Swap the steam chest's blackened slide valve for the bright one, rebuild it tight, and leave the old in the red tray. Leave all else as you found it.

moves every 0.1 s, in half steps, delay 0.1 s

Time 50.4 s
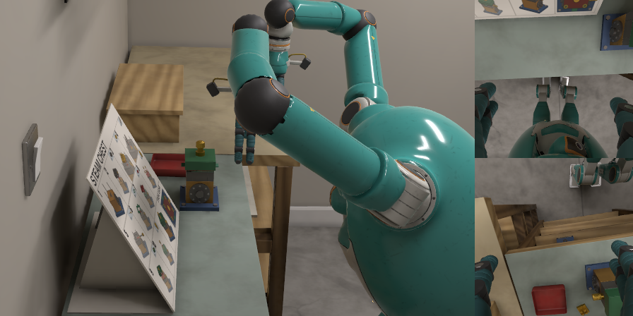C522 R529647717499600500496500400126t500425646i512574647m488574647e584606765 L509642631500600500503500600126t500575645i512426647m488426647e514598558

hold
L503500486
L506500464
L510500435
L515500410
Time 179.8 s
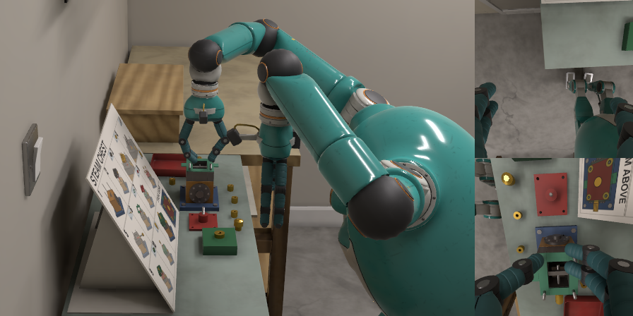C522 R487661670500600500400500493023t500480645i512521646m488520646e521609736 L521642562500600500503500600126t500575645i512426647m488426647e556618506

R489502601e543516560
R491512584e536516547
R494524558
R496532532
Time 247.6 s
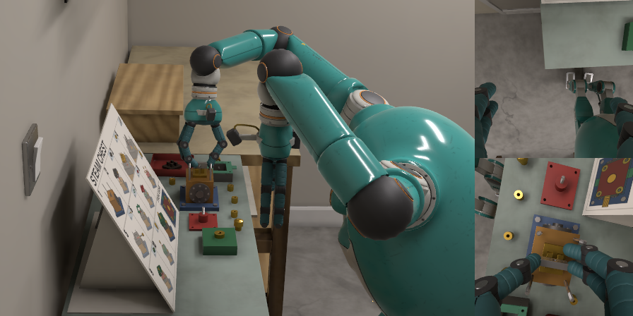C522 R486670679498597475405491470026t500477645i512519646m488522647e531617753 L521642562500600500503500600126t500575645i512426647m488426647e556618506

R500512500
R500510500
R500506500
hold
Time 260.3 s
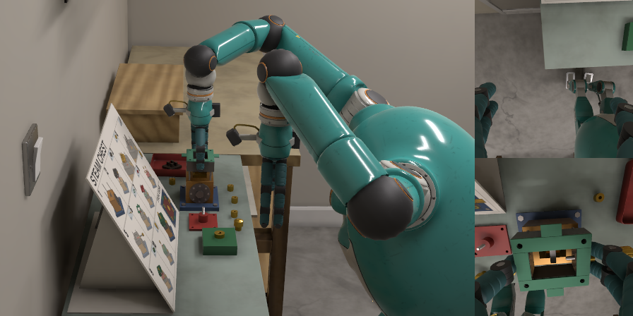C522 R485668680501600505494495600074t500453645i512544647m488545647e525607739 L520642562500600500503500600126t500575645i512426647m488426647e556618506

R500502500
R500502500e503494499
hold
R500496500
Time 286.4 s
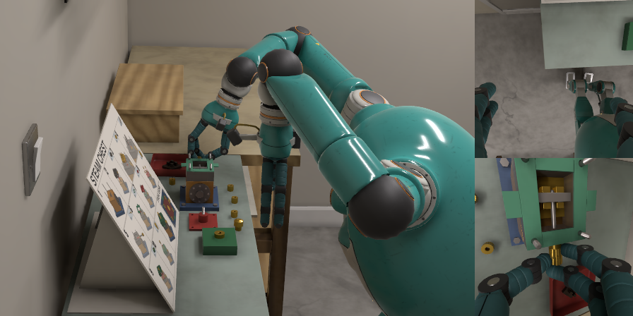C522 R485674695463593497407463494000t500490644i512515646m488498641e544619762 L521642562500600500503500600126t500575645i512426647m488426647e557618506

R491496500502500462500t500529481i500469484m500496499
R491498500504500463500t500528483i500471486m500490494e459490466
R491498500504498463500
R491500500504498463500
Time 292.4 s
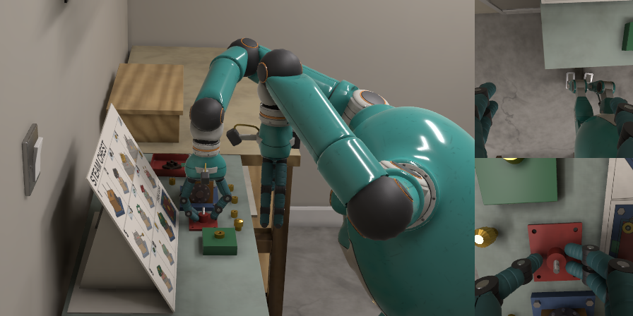C522 R489689648500600500400500493024t500479645i512520646m488520646e509618719 L521642562500600500503500600126t500575645i512426647m488426647e556618506

Rt500504500i500496500
Rt500504500i500496500m500496500
Rt500504500i500496500
Rt500501500i500499500m500499500
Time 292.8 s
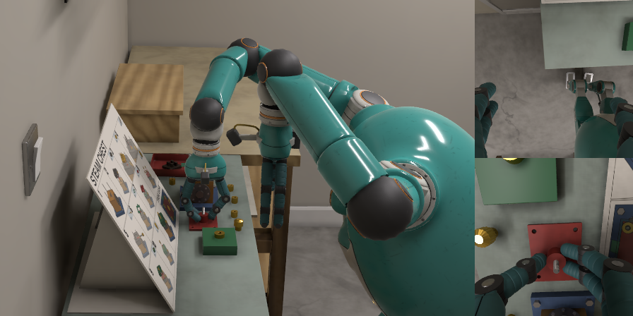C522 R489689648500600500400500493015t500484646i512515647m488517646e509618719 L521642562500600500503500600126t500575645i512426647m488426647e556618506

Rt500507497i500494498m500495498
Rt500513494i500490496m500490496
Rt500515493i500488495m500489496
Rm500489496
R500498500
R500488500t500514494
R500474500
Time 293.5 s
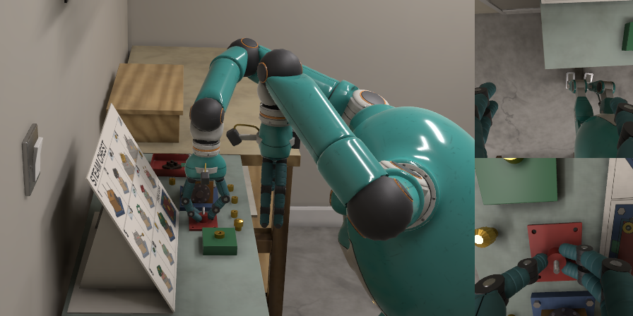C522 R489689648500600500400500493012t500485644i512514646m488516646e509618719 L521642562500600500503500600126t500575645i512426647m488426647e556618506

R499458506e512474504
R497442514
R497420523
R495406529
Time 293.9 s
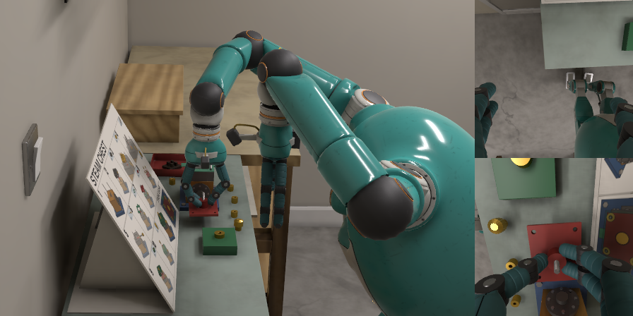C522 R489679650500600500400500493012t500486644i512514646m488516646e511614720 L521642562500600500503500600126t500575645i512426647m488426647e556618506

R494408536
R494420545
R493444560e530482541
R493470576e533492552
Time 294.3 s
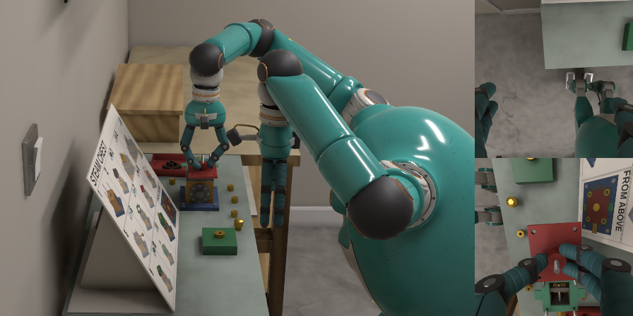C522 R488660659500600499400500493012t500486644i512514646m488516646e517608727 L521642562500600500503500600126t500575645i512426647m488426647e556618506

R491484588e534504559
R490492590e534512559
R490496572e530508546
R495500552
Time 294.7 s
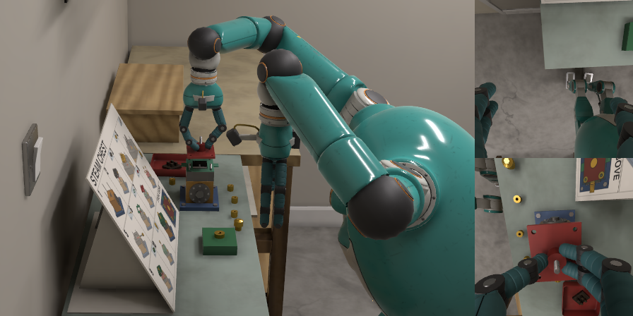C522 R486657678500600499400500493012t500486644i512514646m488516646e525608740 L521642562500600500503500600126t500575645i512426647m488426647e556618506

R496506528
R499512511
hold
hold
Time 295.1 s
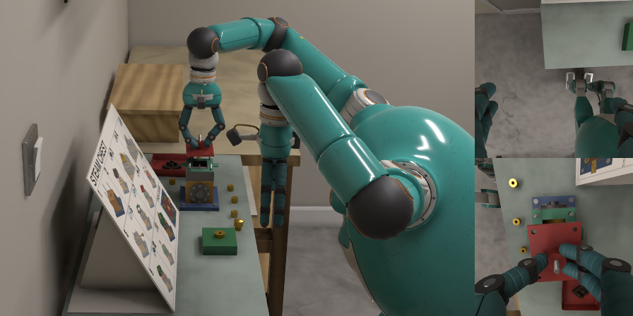C522 R485659683500600500400500493012t500486644i512514646m488516646e528609744 L521642562500600500503500600126t500575645i512426647m488426647e556618506

hold
R501504489
R503508481502502501500
R503510481501504503500
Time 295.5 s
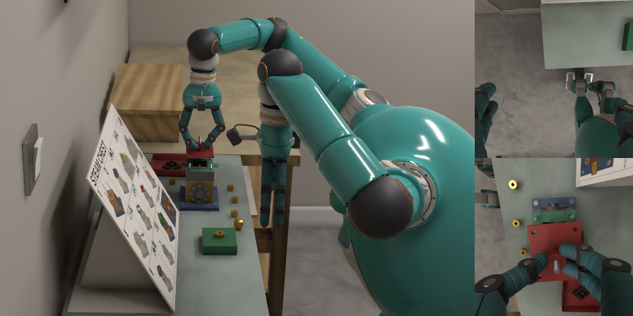C522 R485660682500600500400500493012t500486644i512514646m488516646e527610744 L521642562500600500503500600126t500575645i512426647m488426647e556618506

R500508487
R499506493
R501504498
R501504498
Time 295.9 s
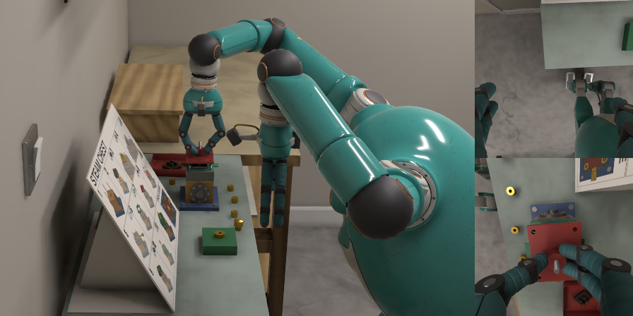C522 R486662679499600500400499495012t500486644i512514646m488516646e526610742 L521642562500600500503500600126t500575645i512426647m488426647e556618506

R500502500
R500502500
R500504500
hold
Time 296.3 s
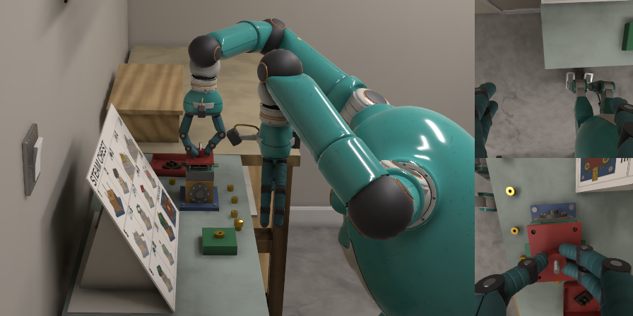C522 R486663679499600500400499495012t500486644i512514646m488516646e526610743 L521642562500600500503500600126t500575645i512426647m488426647e556618506

hold
hold
R500502500
R500506500
R500506500
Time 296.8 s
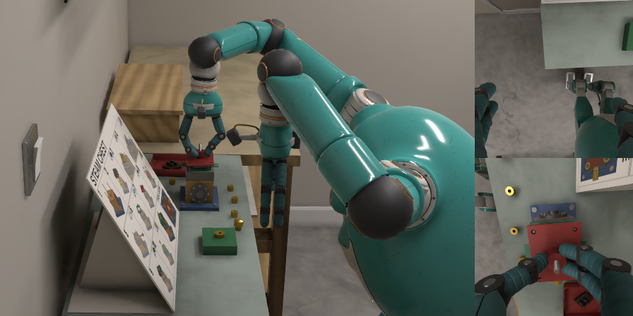C522 R486663679499600500400499495012t500486644i512514646m488516646e525610743 L521642562500600500503500600126t500575645i512426647m488426647e556618506

R500504500
R500504500500496500500
R500502500500494500500
R500500500500502500500
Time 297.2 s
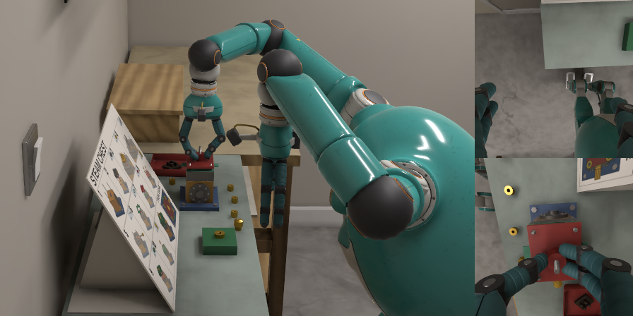C522 R486665679499600500400499494012t500486644i512514646m488516646e525611743 L521642562500600500503500600126t500575645i512426647m488426647e556618506

R500500500500510500500
R501498503500506500500
R500498504500498500500
R500498500500496500500
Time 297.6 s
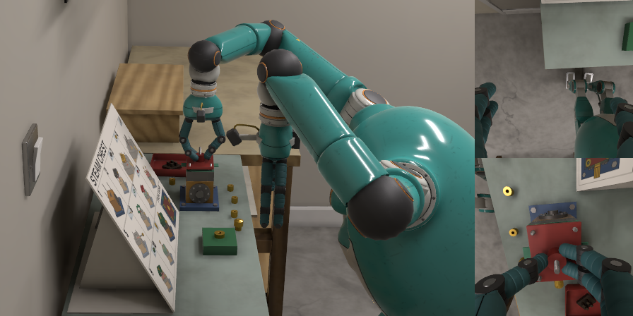C522 R486665679499600500400499497012t500486644i512514646m488516646e525611743 L521642562500600500503500600126t500575645i512426647m488426647e556618506

R500498496
R497498496
R496498500
R502500501
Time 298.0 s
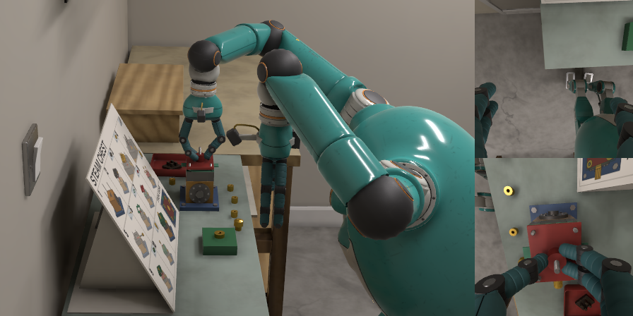C522 R486665679499600500400499495012t500486644i512514646m488516646e525611743 L521642562500600500503500600126t500575645i512426647m488426647e556618506

R506500501
R502500501
R500500500
R500500500
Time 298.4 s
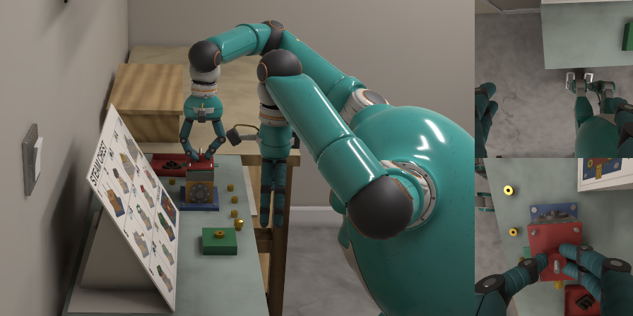C522 R486666679499600500400499495012t500486644i512514646m488516646e525611743 L520642562500600500503500600126t500575645i512426647m488426647e556618506

hold
hold
R500502500
R500504500
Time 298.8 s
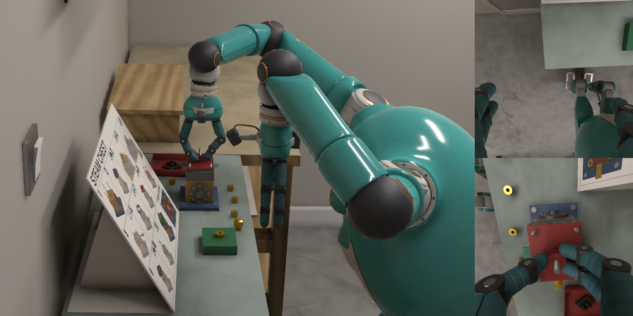C522 R486666679499600500400499495012t500486644i512514646m488516646e525612743 L521642562500600500503500600126t500575645i512426647m488426647e556618506

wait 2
R500502500t500510496i500491497m500491497
Rt500503499i500497499m500497499
Rt500499500i500501500m500501500
Rt500498500i500502500m500502500
Rt500497500i500503500m500503500
Rt500496500i500504500m500504500
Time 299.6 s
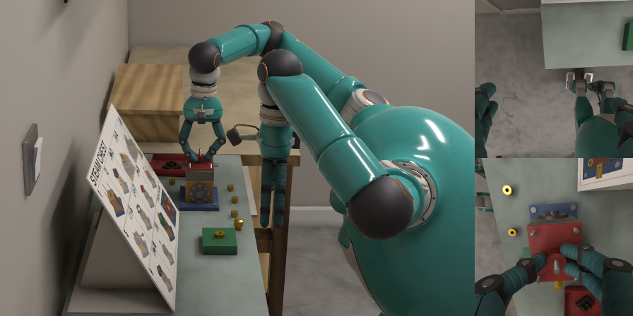C522 R486666679499600500400499495016t500483645i512516646m488517646e525612743 L521642562500600500503500600126t500575645i512426647m488426647e556618506

R500500500t500492500i500510500m500509500
Rt500493500i500508500m500506500
hold
Rt500497500
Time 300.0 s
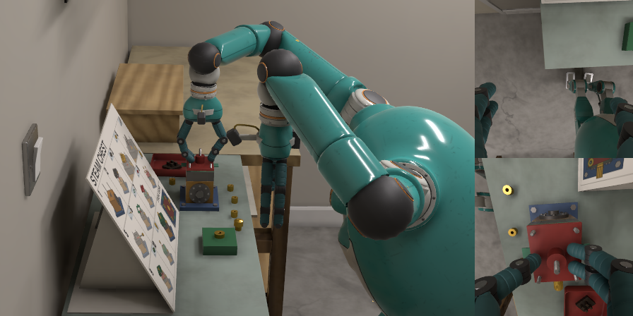C522 R486666679499600500400499495031t500476645i512524646m488524646e525612743 L521642562500600500503500600126t500575645i512426647m488426647e556618506

R500496500m500500501
R500480500
R500464500
R498456499e507480492
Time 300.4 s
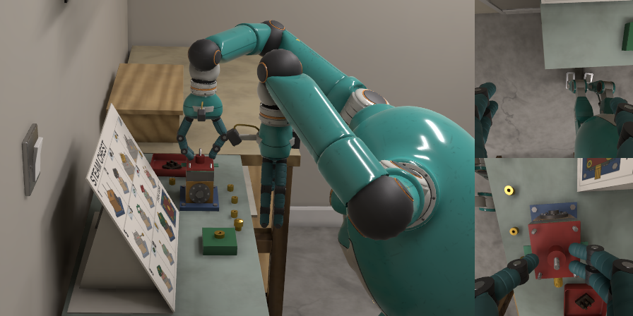C522 R486664679499600500400499495034t500474645i512525646m488525647e525611743 L521642562500600500503500600126t500575645i512426647m488426647e556618506

R500460500e507480492
R500476500
hold
hold
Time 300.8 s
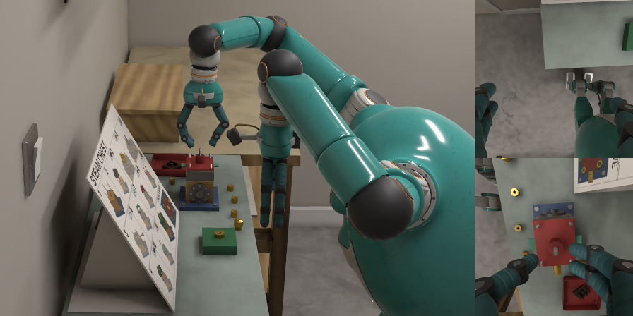C522 R486657679499600500400499495034t500474645i512525646m488525647e526608742 L521642562500600500503500600126t500575645i512426647m488426647e556618506

R514492499500486500500t500503501i500497501m500495500
R532486499500470500500t500504501i500496501m500494500
R552496501500448500500t500504500i500495500
R567514502500426500500i500498499m500498499
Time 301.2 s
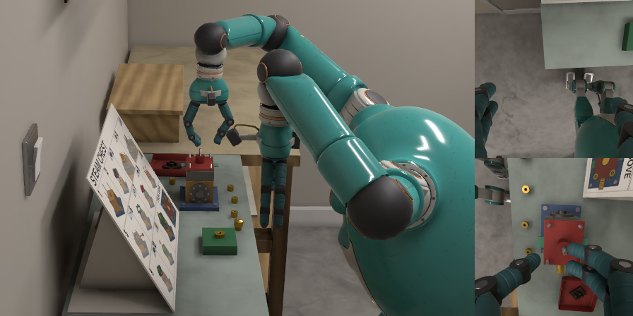C522 R491655679499600500402499479028t500477646i512523647m488521647e527608743 L521642562500600500503500600126t500575645i512426647m488426647e556618506

R570536501501410498500t500508498i500494498m500494498e516516529
R562556499501404498500t500503499i500498499m500498499e510520524
R545568497499408497500t500507498i500494499m500494499e501528519
R526574498499416497500t500498501i500501501m500502501
